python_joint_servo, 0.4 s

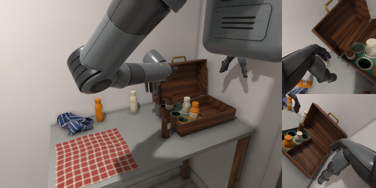R joints -43 21 15 142 32 -65 -3, 321 -389 271, 0 0 -100, 100 0 0, 96, tips 17 -13 122, 29 106 124, 6 107 125, -18 107 121. L joints 36 32 -74 99 11 -53 59, 512 -42 187, 4 -3 -100, -87 50 -5, 58, tips 17 -10 123, 27 -84 125, 6 -84 124, -16 -84 121. Torso joints 886. Camera -133 461 537, 77 -50 -40, -56 -83 -3
right.servo_j([-0.743, 0.360, 0.257, 2.482, 0.559, -1.138, -0.053])
right.gripper.move(0.096)
right.move_thumb(0.017, -0.013, 0.122)
right.move_index(0.029, 0.106, 0.124)
right.move_middle(0.006, 0.107, 0.125)
right.move_ring(-0.018, 0.107, 0.121)
left.servo_j([0.636, 0.561, -1.288, 1.731, 0.184, -0.917, 1.022])
left.gripper.move(0.058)
left.move_thumb(0.017, -0.010, 0.123)
left.move_index(0.027, -0.084, 0.125)
left.move_middle(0.006, -0.084, 0.124)
left.move_ring(-0.016, -0.084, 0.121)
torso.move(0.886)

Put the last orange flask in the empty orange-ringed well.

right.servo_j([-0.742, 0.361, 0.257, 2.481, 0.558, -1.139, -0.052])
left.servo_j([0.676, 0.630, -1.211, 1.604, 0.330, -0.828, 0.958])
left.move_thumb(0.017, -0.009, 0.123)
